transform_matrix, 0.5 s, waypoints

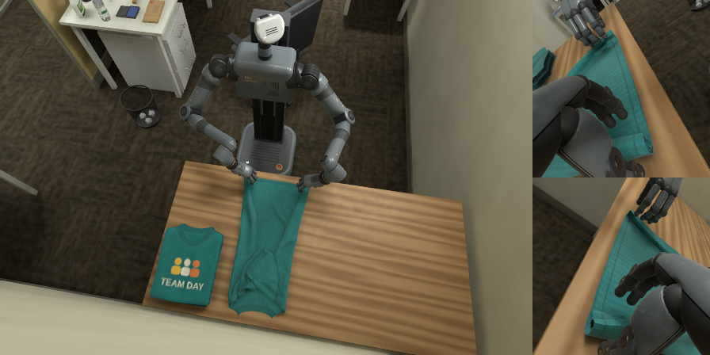R 500 -22 56, 0 0 -100, 15 99 0, 57, tips 17 10 123, 27 83 125, 6 84 125, -16 84 121. L 500 305 54, 0 -1 -100, -15 99 -1, 57, tips 17 -10 124, 27 -83 125, 6 -83 125, -16 -84 121. Base. Camera 1164 199 1557, -41 -7 -91, -17 99 0
right matrix: -0.988 0.154 0.000 0.500 0.154 0.988 -0.001 -0.022 0.000 -0.001 -1.000 0.056; gripper: 0.057; thumb: 0.017 0.010 0.123; index: 0.027 0.083 0.125; middle: 0.006 0.084 0.125; ring: -0.016 0.084 0.121
left matrix: -0.989 -0.145 -0.001 0.500 -0.145 0.989 -0.009 0.305 0.002 -0.009 -1.000 0.054; gripper: 0.057; thumb: 0.017 -0.010 0.124; index: 0.027 -0.083 0.125; middle: 0.006 -0.083 0.125; ring: -0.016 -0.084 0.121
base: 0.000 0.000 0.000

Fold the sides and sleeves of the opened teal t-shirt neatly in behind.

right matrix: -0.991 0.137 -0.005 0.498 0.137 0.991 0.007 -0.025 0.006 0.006 -1.000 0.028; ring: -0.016 0.083 0.121
left matrix: -0.992 -0.129 -0.002 0.499 -0.129 0.992 -0.010 0.305 0.003 -0.010 -1.000 0.028; index: 0.027 -0.084 0.125; ring: -0.016 -0.083 0.121
